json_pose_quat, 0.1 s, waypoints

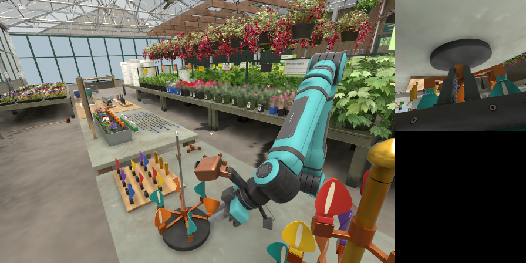R 717 -207 73, 24 -68 -69, 94 34 0, 11. Base. Camera 1072 18 509, -75 -56 -35, -58 81 -5
{"arm": {"position": [0.717, -0.207, 0.073], "rotation": [0.320, 0.528, 0.753, -0.226], "gripper": 0.011}, "base": [0.000, 0.000, 0.000]}

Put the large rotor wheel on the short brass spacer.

{"arm": {"position": [0.717, -0.206, 0.074], "rotation": [0.324, 0.528, 0.753, -0.224], "gripper": 0.043}}
